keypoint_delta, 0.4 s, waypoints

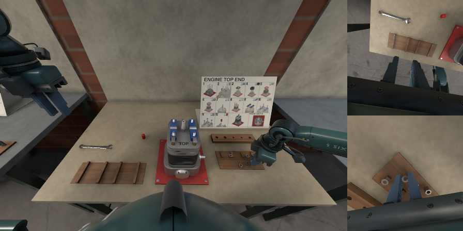R 363 498 256, 1 100 1, -50 1 -86, 14. L -332 211 260, 0 100 -1, 100 0 0, 29. Base. Head 0 41. Camera 527, 0 66 75, 100 0 0

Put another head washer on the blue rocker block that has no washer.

R454430509483500489514499508 L500500500
